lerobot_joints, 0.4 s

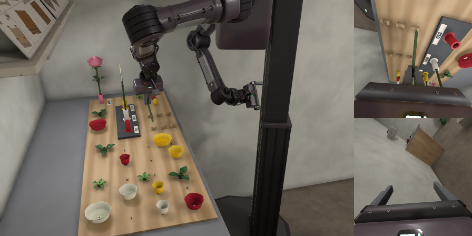R joints 37 13 -142 81 -79 14 -167, -102 -291 883, -82 -55 -18, -21 57 -79, 110. L joints 85 43 -118 115 -36 -17 89, 416 55 991, 20 -38 -90, 89 46 0, 6. Torso joints 904. Base. Camera 71 1252 1552, 16 -87 -46, -99 -16 -4
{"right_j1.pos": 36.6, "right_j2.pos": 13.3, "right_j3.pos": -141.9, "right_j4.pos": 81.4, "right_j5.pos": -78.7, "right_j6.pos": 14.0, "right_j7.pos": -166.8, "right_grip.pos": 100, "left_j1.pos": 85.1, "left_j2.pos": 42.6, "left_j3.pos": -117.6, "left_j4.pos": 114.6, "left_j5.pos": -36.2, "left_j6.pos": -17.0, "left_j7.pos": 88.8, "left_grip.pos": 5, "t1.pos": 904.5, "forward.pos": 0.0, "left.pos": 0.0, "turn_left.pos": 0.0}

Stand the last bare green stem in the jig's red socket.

{"right_j1.pos": 36.6, "right_j2.pos": 13.3, "right_j3.pos": -141.9, "right_j4.pos": 81.3, "right_j5.pos": -78.7, "right_j6.pos": 14.0, "right_j7.pos": -166.9, "right_grip.pos": 100, "left_j1.pos": 82.1, "left_j2.pos": 56.4, "left_j3.pos": -118.4, "left_j4.pos": 115.2, "left_j5.pos": -15.9, "left_j6.pos": -9.9, "left_j7.pos": 73.9, "left_grip.pos": 0, "t1.pos": 904.7, "forward.pos": -0.2, "left.pos": 0.0, "turn_left.pos": 0.0}
